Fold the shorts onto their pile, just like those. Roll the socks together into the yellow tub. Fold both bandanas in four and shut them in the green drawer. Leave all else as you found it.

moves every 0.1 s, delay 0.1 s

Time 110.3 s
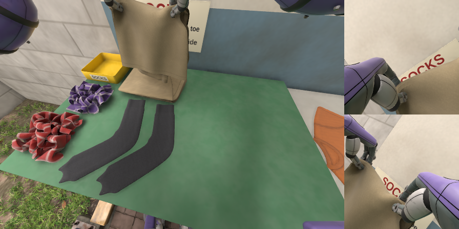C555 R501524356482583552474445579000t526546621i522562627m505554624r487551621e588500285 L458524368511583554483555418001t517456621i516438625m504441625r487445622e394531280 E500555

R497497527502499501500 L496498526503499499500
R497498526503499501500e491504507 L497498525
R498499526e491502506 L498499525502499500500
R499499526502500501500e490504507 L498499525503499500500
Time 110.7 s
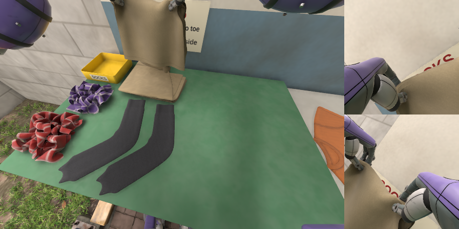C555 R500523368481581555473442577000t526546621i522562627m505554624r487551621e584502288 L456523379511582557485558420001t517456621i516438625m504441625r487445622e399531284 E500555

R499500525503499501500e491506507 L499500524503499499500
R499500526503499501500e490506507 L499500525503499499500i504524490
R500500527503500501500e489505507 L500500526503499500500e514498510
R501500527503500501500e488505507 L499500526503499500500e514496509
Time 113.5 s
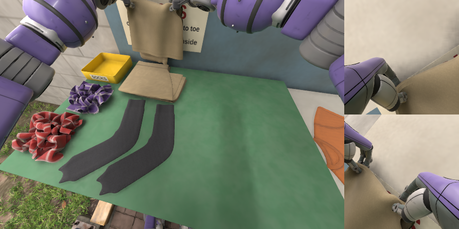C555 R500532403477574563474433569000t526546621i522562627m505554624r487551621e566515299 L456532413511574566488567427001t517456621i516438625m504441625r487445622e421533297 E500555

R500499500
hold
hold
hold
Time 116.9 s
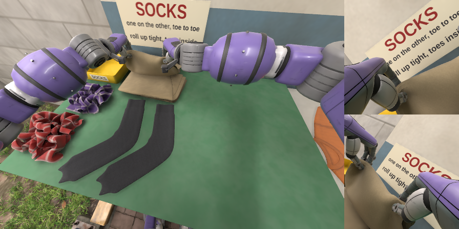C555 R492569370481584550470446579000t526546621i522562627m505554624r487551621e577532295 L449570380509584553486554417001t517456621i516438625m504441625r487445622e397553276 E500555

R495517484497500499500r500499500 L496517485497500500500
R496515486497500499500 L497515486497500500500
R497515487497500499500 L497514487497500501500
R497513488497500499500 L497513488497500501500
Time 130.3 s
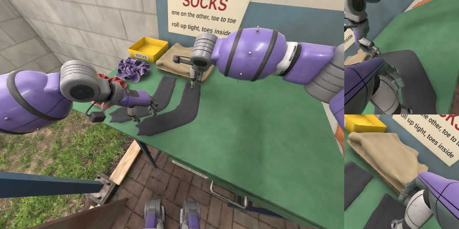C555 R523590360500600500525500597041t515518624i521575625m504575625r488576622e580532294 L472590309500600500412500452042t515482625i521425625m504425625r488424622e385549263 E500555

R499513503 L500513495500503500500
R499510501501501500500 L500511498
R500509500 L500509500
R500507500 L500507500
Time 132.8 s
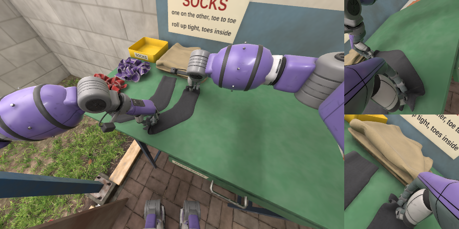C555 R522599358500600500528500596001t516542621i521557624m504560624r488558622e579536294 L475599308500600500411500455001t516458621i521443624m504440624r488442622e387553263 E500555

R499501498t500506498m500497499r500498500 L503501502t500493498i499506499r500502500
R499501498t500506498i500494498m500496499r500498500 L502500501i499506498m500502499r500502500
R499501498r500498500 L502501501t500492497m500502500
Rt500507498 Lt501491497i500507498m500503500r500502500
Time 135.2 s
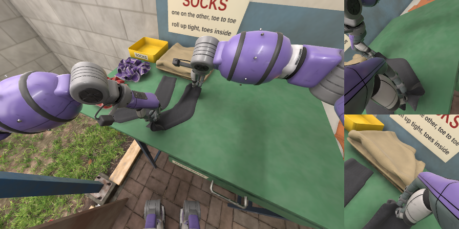C555 R524588354500600500528500596000t516542622i521556625m504554624r488552622e583532293 L479588307500600500411500455000t516458622i520443625m504444624r488447622e389551267 E500555

R507481494 L507481493
R507480493 L507480492
R507478491 L508478491
R508477490499499500500 L509477490
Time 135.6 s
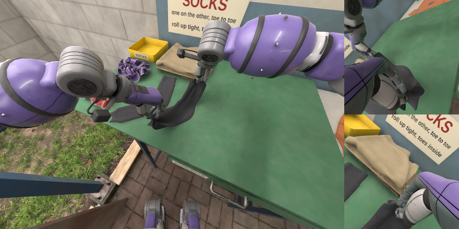C555 R527579351500600500528500596000t516542622i521556625m504554624r488552622e587527291 L482579303500600500411500455000t516458622i520443625m504444624r488447622e391549271 E500555

R509476490 L511476488499499500500e507488514
R510478490500499500500 L512478487
R510481489500499500500 L513481487500499500500
R512486490500498500500 L515486488500498500500
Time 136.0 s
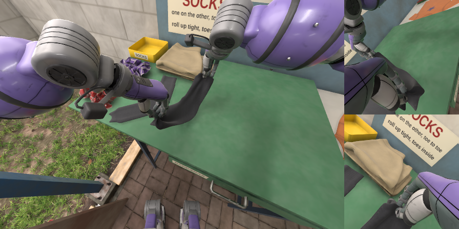C555 R531569346500600500527500596000t516542622i521556625m504554624r488552622e592523287 L487569298500600500411500454000t516458622i520443625m504444624r488447622e394544276 E500555

R515490491e514493488 L517490488
R519495493499498500500e516495486 L521495490500498500500
R522499495499498500500e516499485 L527499492500498500500
R529501497500498500500e519502481 L534500493500498500500
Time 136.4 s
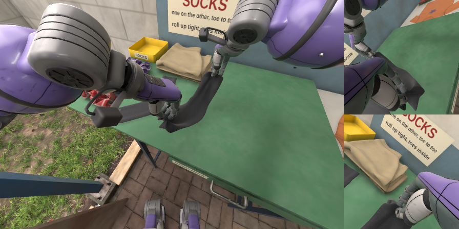C555 R539566343500600500524500597000t516542622i521556625m504554624r488552622e598520282 L495566293500600500413500451000t516458622i520443625m504444624r488447622e401543284 E500555

R534500499500497500500e523502476 L539500495500498500500
R540500501500497500500e522503474 L545500497500497500500
R544500503500497500500e522504472 L549500499500497500500
R547500504500497500500e521502470 L552500500500497499500
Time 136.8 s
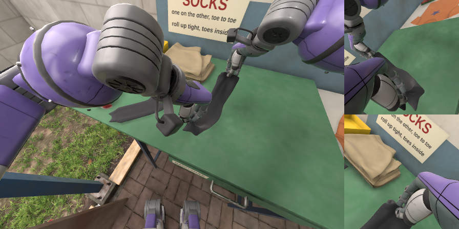C555 R554565343500600500520500598000t516542622i521556625m504554624r488552622e607521272 L513565292500600500415500448000t516458622i520443625m504444624r488447622e420543295 E500555

R549501505500497500500 L555500500500496499500
R549499507500497500500 L556499501501496500500
R549501507500497500500 L555501502501497500500
R547500507500497500500 L552500503501497499500e550491500
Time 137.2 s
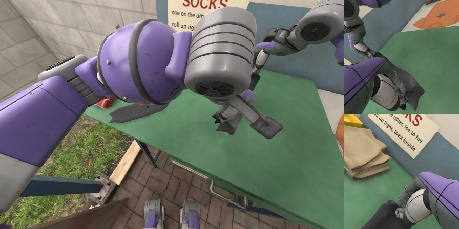C555 R575566345500600500515500599000t516542622i521557625m504554624r488552622e615523260 L537566292499600499417499444000t516458622i520443625m504444624r488447622e445542301 E500555

R545500507500497500500 L551500503500497499500e545479499
R542499507501497500500 L548500504500497499500e539469498
R537500507501497500500 L542499504e533468496
R532500506 L536499504500498499500e528469494
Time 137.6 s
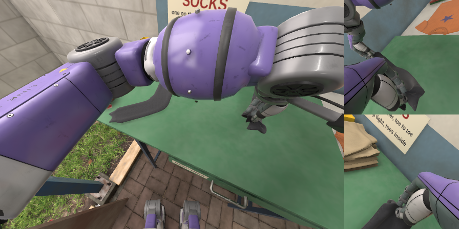C555 R594566348500600500510500599000t516542622i521557625m504554624r488552622e618524254 L558566293499600500420499440000t516458622i520443625m504444624r488447622e466533300 E500555

R526500505500498499500 L529500504500498499500e523472493
R518499504 L520499504e517481494
R511500503 L513500503501499499500e509488496
R505502502 L506502502
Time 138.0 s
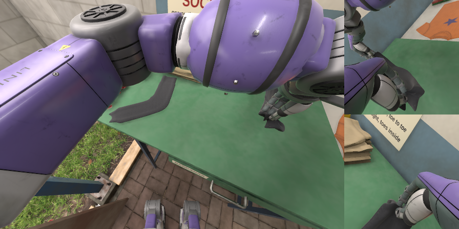C555 R605566350500600500508500600000t516542622i521557625m504554624r488552622e618524253 L570566294499600500421499438000t516458622i520443625m504444624r488447622e476522298 E500555

R500506501 L500505502500500499500
R497510501 L497509501
R496512502 L496512502
R496514503 L496514503
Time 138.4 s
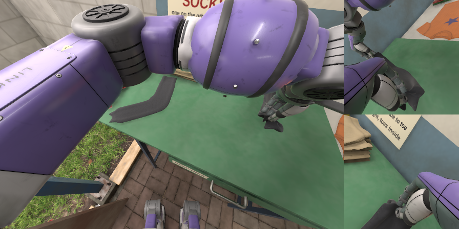C555 R605569351500600500508500600000t516542622i521557625m504554624r488552622e618525253 L570569295500600500422500438000t516458622i520443625m504444624r488447622e477522297 E500555

R495515503 L495515503
R493515504 L493514504
R491514505 L491513506
R488514508 L488515508
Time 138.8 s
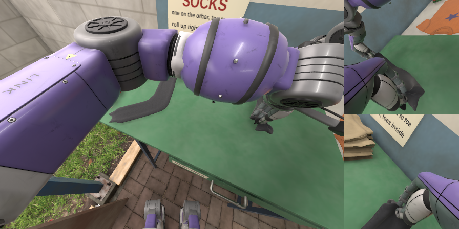C555 R602575352500600500508500600000t516542622i521557625m504554624r488552622e618526255 L568575296500600500422500438000t516458622i520443625m504444624r488447622e474525298 E500555

R485515509 L485516509
R483516510 L483516510e483515504
R483516510e493502514 L483515510e482519503
R484515510 L483514510e481516503
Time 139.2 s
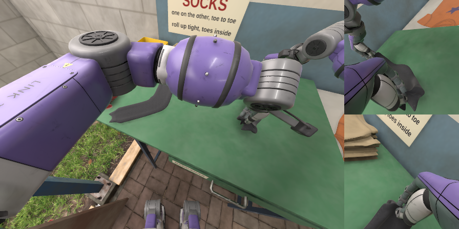C555 R595582356500600500508500600000t516542622i521557625m504554624r488552622e615528259 L561582300500600500422500438000t516458622i520443625m504444624r488447622e468530300 E500555

R485513510 L484514510
R485513509 L486514509
R487512508 L488512508
R488513507 L488513507
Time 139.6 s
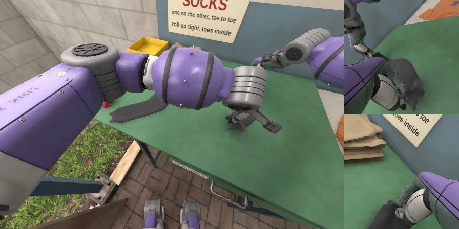C555 R589587361500600500508500600000t516542622i521557625m504554624r488552622e612529265 L554588305500600500422500438000t516458622i520443625m504444624r488447622e460535301 E500555

R488512507 L488512507
R488512508 L487512508
R488511507 L488511508
R488511507 L489511507
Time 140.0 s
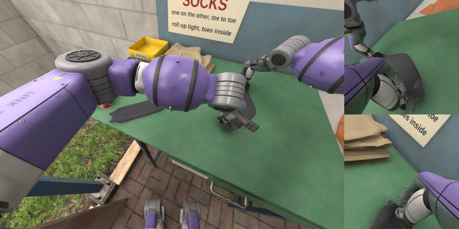C555 R584593364500600500508500600000t516542622i521557625m504554624r488552622e609532270 L549593308500600500422500438000t516458622i520443625m504444624r488447622e455539301 E500555

R489511507 L489511506
R489511506e492501510 L489511507
R491509506 L490509506
R494505504 L494506504
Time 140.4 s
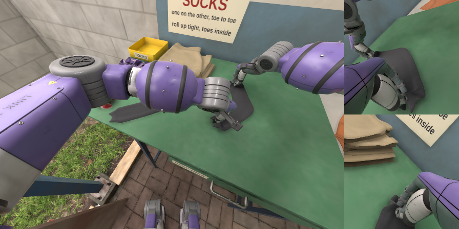C555 R579598367500600500508500600000t516542622i521556625m504554624r488552622e606534274 L544598311500600500422500438000t516458622i520443625m504444624r488447622e450541301 E500555

hold
hold
hold
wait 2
R500501500
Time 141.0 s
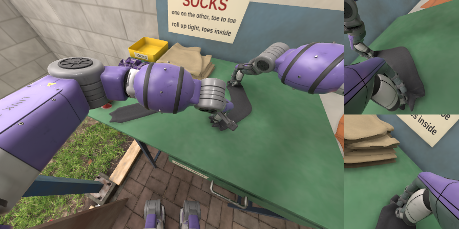C555 R578599367500600500508500600000t516543622i521556625m504554624r488552622e604534275 L543599311500600500422500438000t516458622i520443625m504444624r488447622e448542301 E500555

R500502500t500509497 L500501500
Rt500507498i500493498m500499500 Lt501491497
R500501501t500506498i500494498 L499501500t501492498i500507498
R500501502t500503499i500496498m500501500r500502500 L499501499t500496499i500505499m501500500r500499500
R500501503t499496501i500500499m500504501r500506500 L498501498t500504501i501500500m500497501r500495500
R500501503t499489502i500505500m500508501r500508500 L498501498t499510502i501495500m500494501r500491500
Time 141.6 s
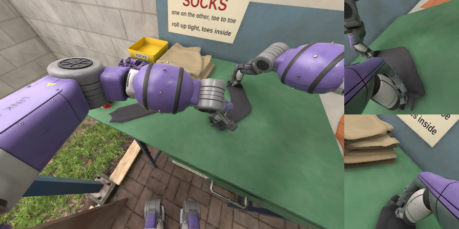C555 R578599368500600500508500600000t516542622i521557625m504555624r488553622e604534275 L543599311500600500422500438000t516458623i520443625m504444624r488446622e448542301 E500555

R501501503t499490502i500504501m500505501r500507500 L498501498i500496500m500496501r500494500
R501501504t499487502i500508502m500507501r500508500 L497501497t500511501i500491500m500492500r500492500
R501501504i500505501r500504500 L497501497t500504501i500495501m500496501r500498500
R501502504t499487500i500510500m500507500r500507500 L497501498t500508500i500491500m500491500r500494500
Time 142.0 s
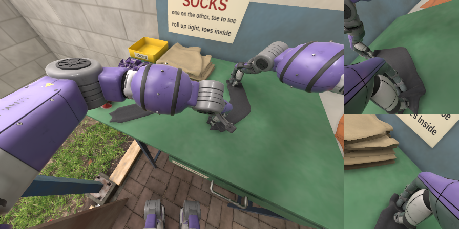C555 R578599370500600500508500600017t515531624i521562625m504563625r488563622e603534276 L542599310500600500422500438018t515469624i521437625m504437625r488436622e447542301 E500555

R501502504t500493500i500505500m500502500r500502500 L497501498t500505500i500494501m500494501r500497500
R501502504t500490500i500510500m500507500r500506500 L497501497t500510499i500490500m500490500r500493500e498498500
R500502504r500504500 L498501498t500507499i500494500m500494500r500497500e499498500
R500502504t500490500i500511500m500510501r500506500 L498501499t500507500i500491500m500492500r500494500e499499500
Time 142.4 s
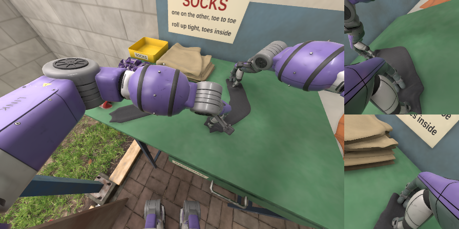C555 R578599371500600500508500600033t515521624i521571625m504569625r488569622e602535278 L540599309500600500422500438034t515477624i521428625m504428625r488430622e446542301 E500555

Rm500508501r500504500 L497501499t500503501i500493500m500493500r500495500e498499500
R500501502t501491499i500510500m500510500r500505500 Lt500503501i500492500m500492500r500494500
R500501502 L498500500t500501500m500495500r500497500
R499498501t501500500i500504500m500503500r500501500 L498497501i500498500m500498500
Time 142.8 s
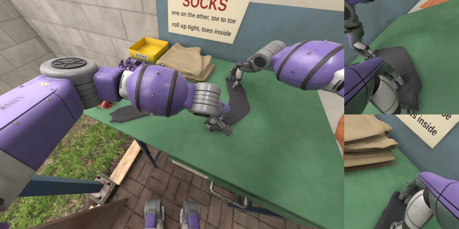C555 R578599372500600500508500600052t515512624i521580625m504579625r488575622e601535279 L540599308500600500422500438048t515482625i521419625m504420625r488424622e445542301 E500555

R498493501t500511500i500495500m500496500r500496500 L499492501i500501500
R498486500t501518499i500490500m500492500 L499486501i500504500m500504500
R498480499t501520497i500488499m500492499 L498481501t500499500i500505500r500501500
R498476499t501514497i500491499m500494499r500498500 L498477500i500505500m500504500
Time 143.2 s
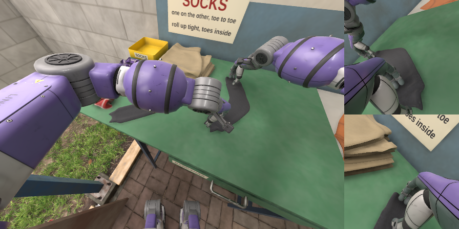C555 R578595372500600500508500600035t516525623i521574625m504574625r488572622e601534278 L539595309500600500422500438047t515482624i521421625m504421625r488424622e444540301 E500555

R498477499t499490502i500503501m500502501r500504500 L499477500t501498500i500501500m500499500r500502500
R499486500r500504500 L499486501t501492499i500503500m500501500r500500499
R500496500 Lt500499500i500501500m500500501r500499500
R500500500m500501500 Lt500495499i500505500m500503500r500499500
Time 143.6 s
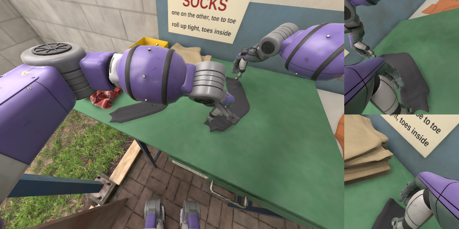C555 R577587372500600500508500600039t515521624i521574626m504575626r488575622e602530278 L538587309500600500422500438039t515477624i521425625m504422625r488425621e443535302 E500555

Rt500499500 Lt500504500i500500501m500502500
R497497497 L495498500t500504501i500499500
R486490490500501500500 L480493501500501500500
R477483483500502500500 L467488503
